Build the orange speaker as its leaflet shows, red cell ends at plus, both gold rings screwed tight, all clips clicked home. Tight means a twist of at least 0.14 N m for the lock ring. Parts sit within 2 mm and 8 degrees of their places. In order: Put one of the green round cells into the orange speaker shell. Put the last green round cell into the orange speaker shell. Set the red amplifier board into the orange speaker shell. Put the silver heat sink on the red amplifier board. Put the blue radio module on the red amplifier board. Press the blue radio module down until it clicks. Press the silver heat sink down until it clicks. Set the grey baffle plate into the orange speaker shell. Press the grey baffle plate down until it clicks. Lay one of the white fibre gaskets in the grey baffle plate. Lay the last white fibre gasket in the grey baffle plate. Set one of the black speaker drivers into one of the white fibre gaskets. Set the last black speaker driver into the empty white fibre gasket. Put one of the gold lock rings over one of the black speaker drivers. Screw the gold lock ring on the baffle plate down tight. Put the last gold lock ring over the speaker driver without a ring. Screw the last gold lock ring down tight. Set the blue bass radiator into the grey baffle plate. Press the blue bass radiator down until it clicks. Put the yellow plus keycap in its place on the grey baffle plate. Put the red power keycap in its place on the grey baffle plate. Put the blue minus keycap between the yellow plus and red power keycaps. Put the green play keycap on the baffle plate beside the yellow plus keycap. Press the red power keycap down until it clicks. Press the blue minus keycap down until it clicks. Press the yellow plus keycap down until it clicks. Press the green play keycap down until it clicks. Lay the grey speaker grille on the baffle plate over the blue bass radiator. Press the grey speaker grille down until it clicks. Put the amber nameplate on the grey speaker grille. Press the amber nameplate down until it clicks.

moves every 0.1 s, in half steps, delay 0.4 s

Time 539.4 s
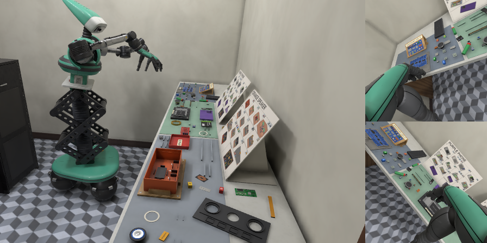C521 R452569650500600500597500526096t515488623i521606624m504606625r487607622l472604602e377537577 L453585733501600500403501475096t515512623i521394624m504394625r487393622l472396602e385562797

hold
L500502500
R500502500e498492499 Le496494501
Re496482499 Le490486499
Re494472498 Le486480498
Re494468498 Le484478498
Re494464498 Le484476500
Re494460498 Le484472498
Re496460499 Le486474498
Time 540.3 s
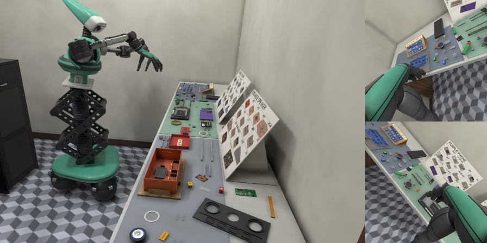C521 R453570650500600500597500526096t515488623i521606624m504606625r487607622l472604602e377536577 L454585732501600500403501475096t515512623i521394624m504394625r487393622l472396602e384561797

R500500500e496462499 L500500500e488476499
Re498470499 Le490482497
R500498500 L500496500
R500498500
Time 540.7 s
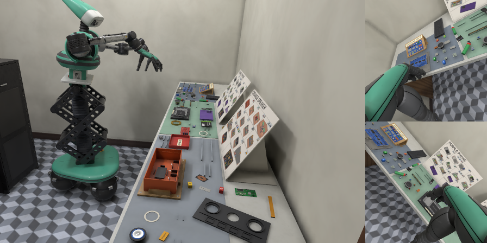C521 R452570650500600501597500526096t515488623i521606624m504606625r487607622l472604602e376528576 L453586732501600500403501476096t515512623i521394624m504394625r487393622l472396602e381555796

hold
L500498500
hold
hold
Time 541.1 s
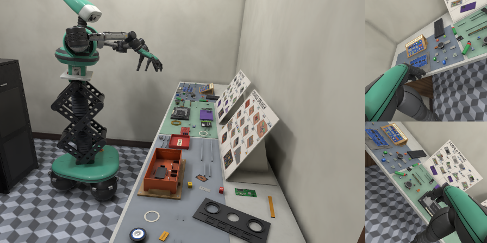C521 R452569650500600501597500526096t515488623i521606624m504606625r487607622l472604602e375521576 L453585733501600500403501476096t515512623i521394624m504394625r487393622l472396602e379551796

hold
B501498499
B504494496
B507489492
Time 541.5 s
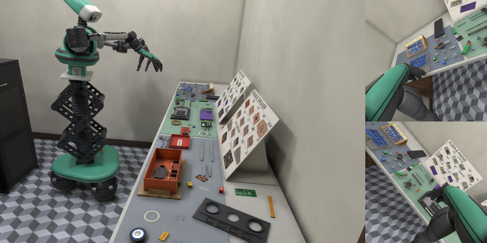C521 R452570650500600501597500526096t515488623i521606624m504606625r487607622l472604602e375522576 L453586733501600500403501476096t515512623i521394624m504394625r487393622l472396602e379552796

B510483489
B513478486
B516473483
B518468479
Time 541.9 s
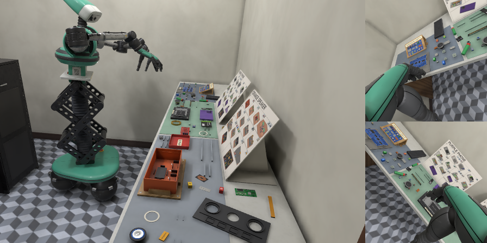C521 R452569649500600500597500525096t515488623i521606624m504606625r487607622l472604602e375522575 L454585732501600500403501476096t515512623i521394624m504394625r487393622l472396602e380552795

B521464476
B523460473
B525455470
B527451468
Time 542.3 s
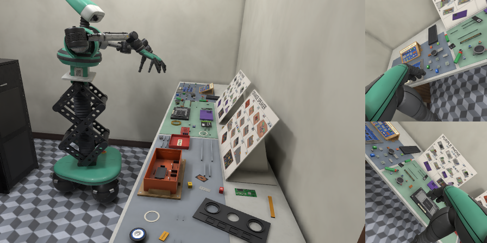C521 R458569637500600500598500521096t515488623i521606624m504606625r487607622l472604602e378522566 L463585719501600500402501480096t515512623i521394624m504394625r487393622l472396602e391552785

B530448466
B532445464
B533442462
B534439460
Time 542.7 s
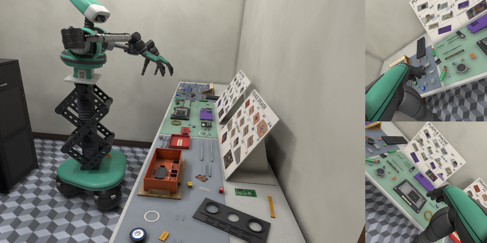C521 R466569613500600500599500514096t515488623i521606624m504606625r487607622l472604602e381522549 L477585695501600500401501488096t515512623i521394624m504394625r487393622l472396602e411552766

B535437459
B536435458
B536434457
B536434456
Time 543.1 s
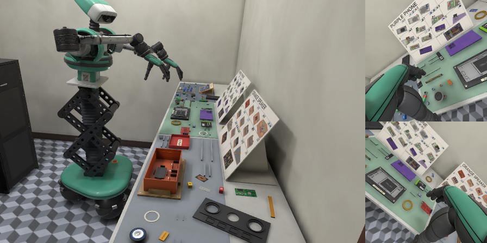C521 R475569580500600500600500503096t515488623i521606624m504606625r487607622l472604602e383522525 L495585660501600500400501498096t515512623i521394624m504394625r487393622l472396602e436552738

B537434456
B537433457
B537434457
B536435458
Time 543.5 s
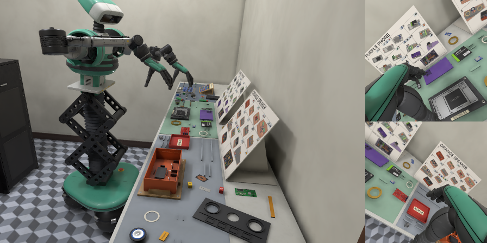C521 R481570539500600500600500491096t515488623i521606624m504606625r487607622l472604602e383522496 L510585616501600500401501510096t515512623i521394624m504394625r487393622l472396602e461552701

B536436458
B534438460
B533441461
B532443463
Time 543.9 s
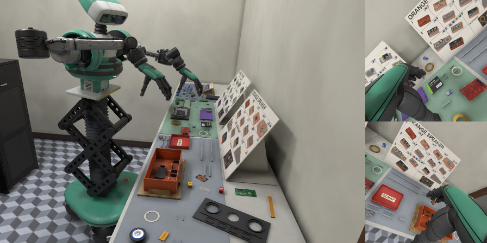C521 R481570497500600500598500478096t515488623i521606624m504606625r487607622l472604602e378522467 L520586570501600500403501523096t515512623i521394624m504394625r487393622l472396602e482552660

B531446464
B529450467
B526454469
B524457472
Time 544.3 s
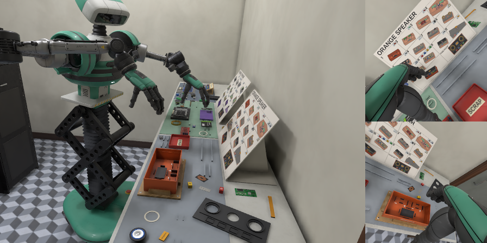C521 R477570462500600501595500468096t515488623i521606624m504606625r487607622l472604602e371522441 L523586531500600500406500533096t515512623i521394624m504394625r487393622l472396602e497552620

B522461475
B520466478
B517471481
B514476484
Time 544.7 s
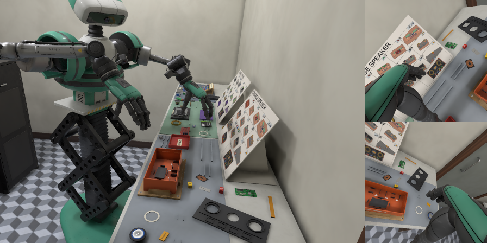C521 R469570426500600501591500458096t515488623i521606624m504606625r487607622l472604602e362522420 L523586489500600500410500544096t515512623i521394624m504394625r487393622l472396602e506552585

B511481487
B508486490
B505491494
hold
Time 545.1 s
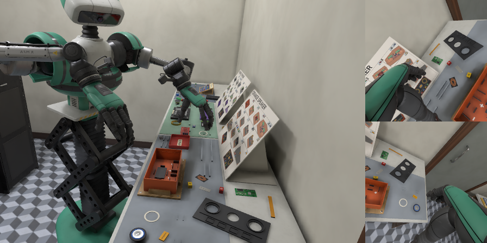C521 R462570405500600501588500452096t515488623i521606624m504606625r487607622l472604602e355522406 L520586463501600500413501550096t515512623i521394624m504394625r487393622l472396602e510552561

hold
hold
hold
hold
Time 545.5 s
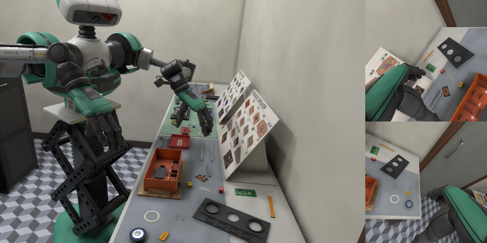C521 R458570396500600501586500449096t515488623i521606624m504606625r487607622l472604602e352522400 L518585453501600500415501552096t515512623i521394624m504394625r487393622l472396602e511551551

hold
R504532522500480500500 L499510533500512500500
R512566549500460500500 L499520572500524500500
R515586568500448500500 L500526598500532500500
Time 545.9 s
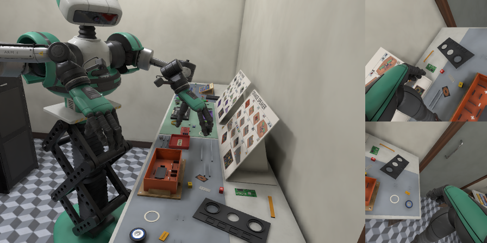C521 R459569396500600500586500449096t515488623i521606624m504606625r487607622l472604602e352522400 L518585453501600500415501552096t515512623i521394624m504394625r487393622l472396602e511552551

R514592572500444500500 L499528603500536500500
R515592568500444500500 L498532605500536500500
R515586560500448500500 L498532605501536502500e462478631
R513572551501456498500 L499530603501536502500
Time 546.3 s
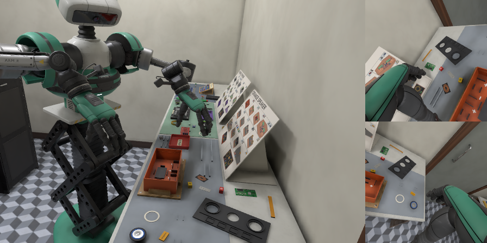C521 R460576400500600501592500461096t515488623i521606624m504606625r487607622l472604602e352526399 L518588460501600500419501559096t515512623i521394624m504394625r487393622l472396602e511553559

R509556542502466499500 L499528601499536502500
R505530526502480499500 L498528597500534500500
R502510509 L499524589500530500500
L498520574502526501500
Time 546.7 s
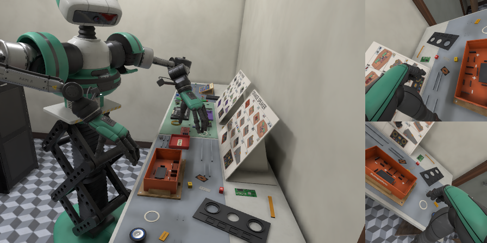C521 R462595414499600500600501500096t515488623i521606624m504606625r487607622l472604602e360519397 L518594482501600500437501578096t515512623i521394624m504394625r487393622l472396602e506552587

L499516558502520501500
L502510532500512500500
L501506511
hold
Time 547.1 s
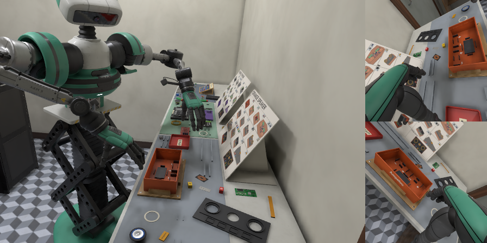C521 R464603420500600500599500516096t515488623i521606624m504606625r487607622l472604602e367516396 L518600502501600500458501591096t515512623i521394624m504394625r487393622l472396602e494544608

hold
L500498500
Ri499500500m500493500r500499500
Ri497500500m500467494r500480501l501492504
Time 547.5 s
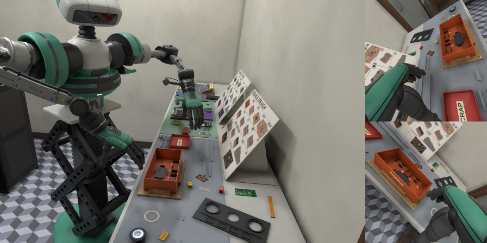C521 R464603420500600501599500516096t515488623i521606624m504606625r487607622l472604602e367516396 L518602510501600500467501595096t515512623i521394624m504394625r487393622l472396602e489541614

Ri495500500m501444473r501448487l503463506
Ri495500500m502448457r502437457l507439486
Rm502471460r502457447l506445457
Rm501491477r502485460l505473453
Rm501497491r501498486
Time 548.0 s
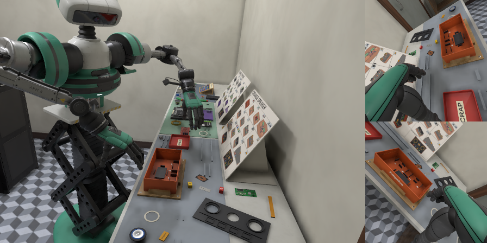C521 R464603420500600501599500516096t515488623i520606624m504595625r487602622l472603603e367516396 L518602510501600500467500595096t515512623i521394624m504394625r487393622l472396602e489541614

Rm500500494r500500498l500501491
Rr500500498
R503502503499510502500t500505502i500490502r500501496l500500498e505506497
R515504506499534502500t500510502l500500499e517518492
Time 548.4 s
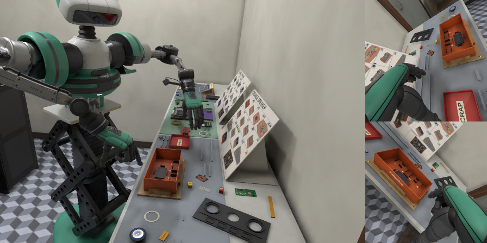C521 R464603420500600501599500516072t515488623i515605624m506544582r489540576l480539578e367516396 L518602510501600500467500594096t515512623i521394624m504394625r487393622l472396602e489541614

R525508509498554499500t500511501i500491501e538510492
R530508510498564499500t500505500i500496500
R534508513500568500500t500503500
R535504516501568498500t500503501i500495501
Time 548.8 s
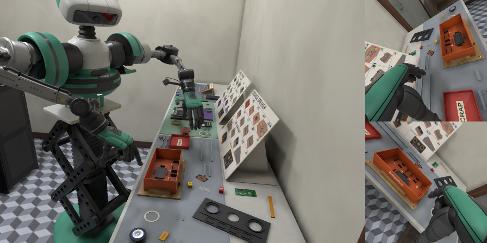C521 R464603420500600501599500513070t515488623i515603624m506544574r490540568l479539560e367517395 L518602510501600500467500594096t515512623i521394624m504394625r487393622l472396602e489541614

R533506515501568498500t500502500i499500500e602480507
R532508513501568498500i500501500e609482517
R532508513501568498500
R531510515500568500500
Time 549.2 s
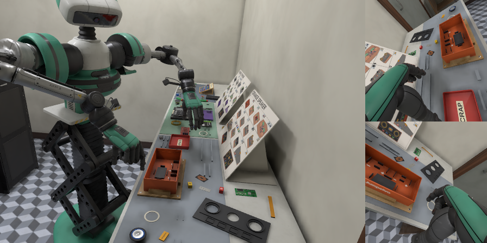C521 R470605422499600500596501471056t515498624i515594625m506544574r490540566l479539560e379517394 L518602510501600500467500594096t515512623i521394624m504394625r487393622l472396602e489541614

R528506512500560500500
R514504508500534500500
hold
R498500499500502500500
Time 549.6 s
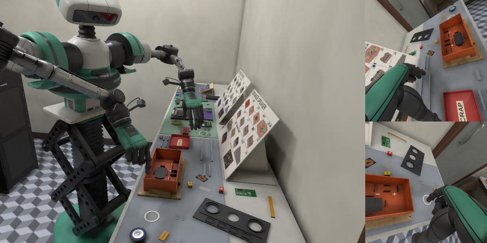C521 R476606425500600501570501429053t515500625i515594626m506544574r490541566l479539560e401515397 L518602510501600500467500594096t515512623i521394624m504394625r487393622l472396602e489541614

hold
hold
B500501501
B499506507
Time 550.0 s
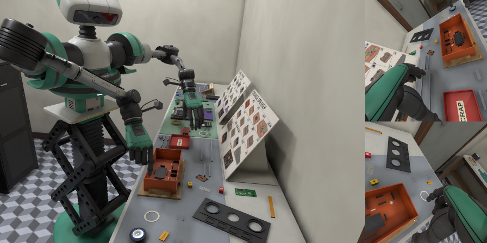C521 R480607427500600501548501412054t515500625i515594626m506544574r490540566l479539560e412515400 L518603510500600500467500594096t515512623i521394624m504394625r487393622l472396602e489541614

R500498500 B498514517
B496523527
B495532537
L502500507499500502500 B493539545
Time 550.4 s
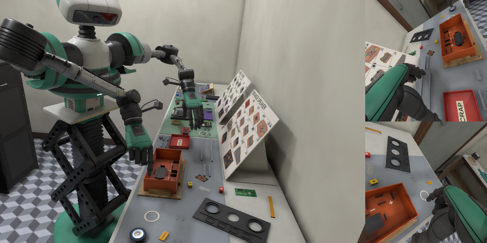C521 R480608427500600501548501412054t515500625i515594626m506544574r490540566l479539560e413515401 L518602510501600500467500594096t515512623i521394624m504394625r487393622l472396602e489541614

B492545552
B491548557
B490550560
B490551561
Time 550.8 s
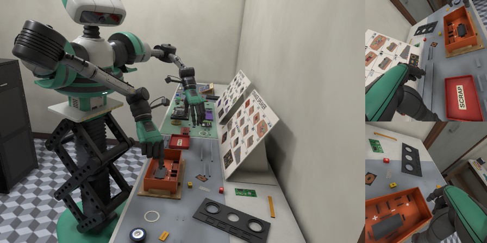C521 R490608440500600502554501416054t515500625i515594626m506544574r490540566l479539560e424515410 L521602526501600500460500592096t515512623i521394624m504394625r487393622l472396602e485541628

L498500501 B490551560
B491549558
B492544553
B493539546
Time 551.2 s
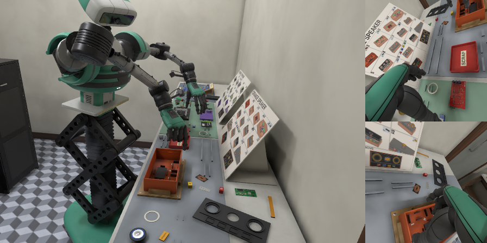C521 R506608470499600501566501425054t515500625i515594626m506544574r490540566l479539560e448515433 L525602559500600500448500585096t515512623i521394624m504394625r487393622l472396602e472541659

B494532538
B496524528
B498515518
B499507509
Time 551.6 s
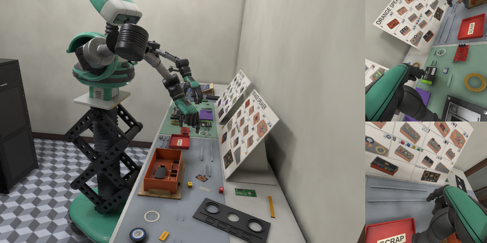C521 R520607513499600501579501438054t515500625i515594626m506544574r490540566l479539560e468515462 L522603605500600500433500574096t515512623i521394624m504394625r487393622l472396602e454541688

B502507510
B506517520
B511531536
B514543550
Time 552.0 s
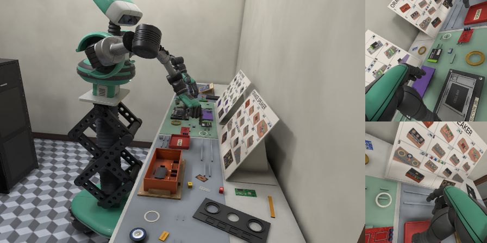C521 R523607533499600500584501445054t515500624i515594626m506544574r490540566l479539560e476515478 L517603624500600500427500568096t515512623i521394624m504394625r487393622l472396602e442541702

B516552561
B517559569
B518562573
B517561573
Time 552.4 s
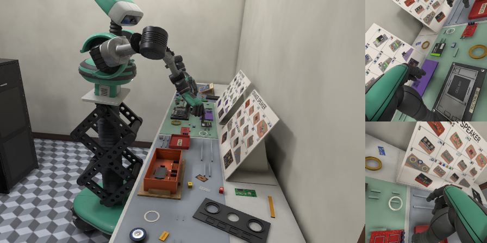C521 R528608544499600502587501451054t515500624i515594626m506544574r490540566l479539560e484515488 L516602635500600501423499563096t515512623i521394624m504394625r487393622l472396602e437541710

B516558570
B515553564
B514545554
B511534541
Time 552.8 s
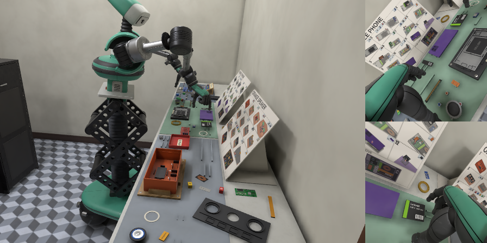C521 R540608593499600501595501468054t515500624i515594626m506544574r490540566l479539560e507515528 L510603680500600500412500547096t515512623i521394624m504394625r487393622l472396602e418541736

B508522526
B504509511
hold
hold
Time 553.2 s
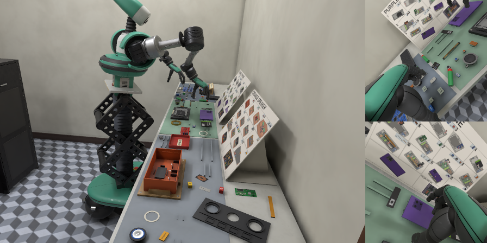C521 R541607640499600500599501487054t515500624i515594626m506544574r490540566l479539560e522515569 L496603719500600500404500530096t515512623i521394624m504394625r487393622l472396602e395541757

hold
hold
hold
R508498531 B500500500
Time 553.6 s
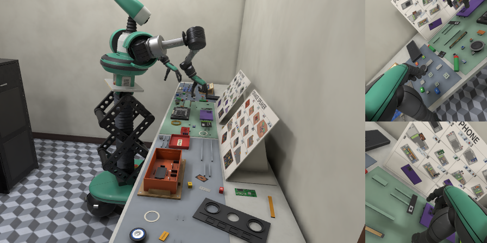C521 R540607651499600500600501491054t515500624i515594626m506544574r490540566l479539560e524515580 L491603729500600499403500525096t515512623i521394624m504394625r487393622l472396602e389541761

R518498557e510518546
R517498552e511528536
hold
hold
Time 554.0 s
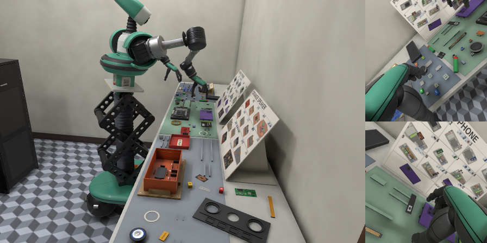C521 R540607650499600500600501491054t515500624i515594626m506544574r490540566l479539560e524515579 L491603728500600500403500525096t515512623i521394624m504394625r487393622l472396602e389541761

R498498499
hold
R500500500
R501500496500496500500
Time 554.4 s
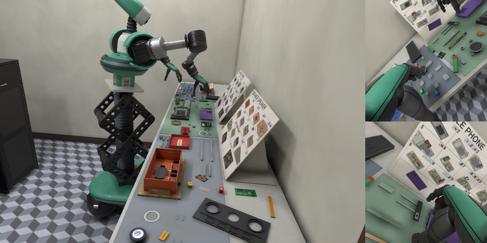C521 R543607659499600500600501491054t515500624i515594626m506544574r490540566l479539560e526519586 L492603727500600500403500525096t515512623i521394624m504394625r487393622l472396602e389541761

R495496480500472500500
R490492460500448500500
R488490447501434498500e473474401
R488490447502432501500
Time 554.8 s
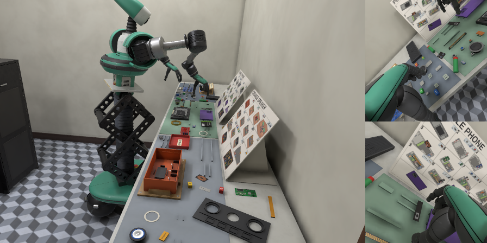C521 R543607659499600500600501491054t515500624i515594626m506544574r490540566l479539560e526519586 L491602727500600500403500525096t515512623i521394624m504394625r487393622l472396602e389541761

R487490449502432501500e456504387
R487492449500432500500e449518389
R487492449500432500500e443516397
R489490449499434502500e441510411
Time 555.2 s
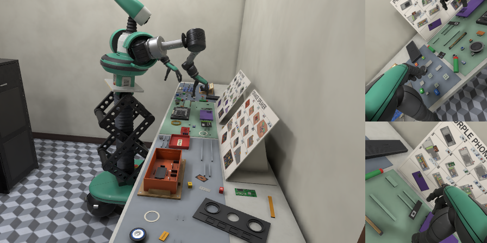C521 R541606652500600500597500523054t515500624i515594626m506544574r490540566l479539560e523516572 L492603727500600500403500525096t515512623i521394624m504394625r487393622l472396602e389541761

R488490453500438500500e448504434
R491492458500442500500e457496453
R493494471500458500500e473492476
R499498487500480500500
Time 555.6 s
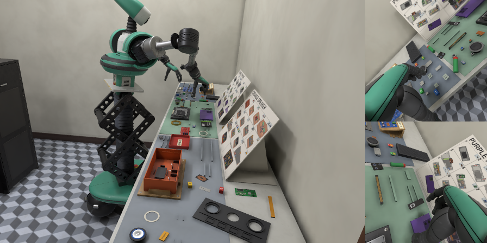C521 R539604641499600500575500566054t515500624i515594626m506544574r490541566l479539560e512517549 L492603727500600500403500525096t515512623i521394624m504394625r487393622l472396602e389541761

hold
hold
hold
R499500496
